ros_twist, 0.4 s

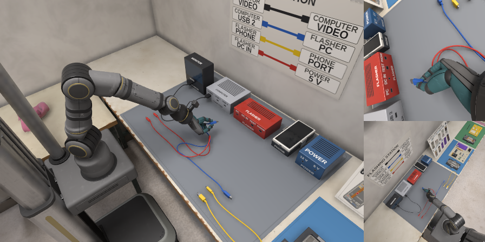R 514 -169 72, 93 5 -37, -28 -55 -78, 0, tips 14 31 104, 14 46 105, 6 38 53. Base. Camera 73 -718 796, 35 62 -70, 81 -57 -11

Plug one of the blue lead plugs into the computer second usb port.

twist: {linear: {x: 0.081, y: 0.099, z: -0.038}, angular: {x: 0.65, y: -0.26, z: 0.63}}
gripper: {position: 0.000}
thumb: {thumb_x: 0.000, thumb_y: 0.000, thumb_z: 0.000}
index: {index_x: 0.000, index_y: 0.000, index_z: 0.000}
middle: {middle_x: 0.000, middle_y: 0.000, middle_z: 0.000}
cmd_vel: {linear: {x: 0.000, y: 0.000}, angular: {z: 0.000}}
